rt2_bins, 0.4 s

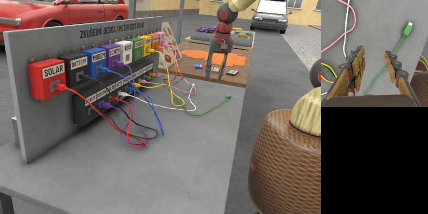R 345 -332 129, 0 -23 -97, -100 -5 1, 40. Base. Camera 539 814 435, 3 -92 -39, -99 -7 8

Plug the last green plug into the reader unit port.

0 104 113 114 128 128 97 177 128 128 128
